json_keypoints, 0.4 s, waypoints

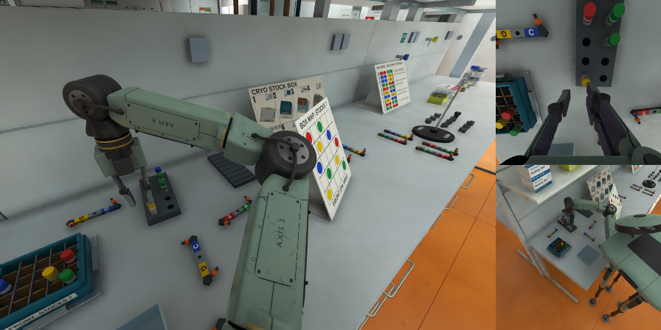R 672 93 104, -1 0 -100, 17 -99 0, 28. Base. Camera 238 -32 453, 76 -29 -57, -36 -93 0
{"arm": {"points": [673.0, 93.1, 223.7, 668.1, 116.6, 103.7, 676.0, 69.7, 103.7]}, "base": [0.0, 0.0, 0.000]}

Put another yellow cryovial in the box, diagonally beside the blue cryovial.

{"arm": {"points": [686.6, 79.2, 212.2, 683.1, 102.5, 92.2, 690.3, 55.5, 92.3]}, "base": [0.0, 0.1, 0.000]}
